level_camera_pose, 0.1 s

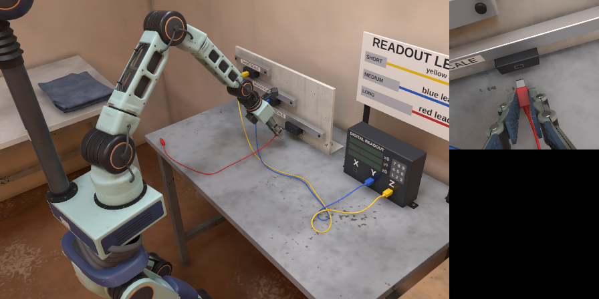R 127 854 1343, 46 84 30, 55 0 -83, 16. Base. Camera 919, -5 56 82, 100 8 0
R532714586546584530555500417016 B500500500

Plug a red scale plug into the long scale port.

R534714587546584530555500417000
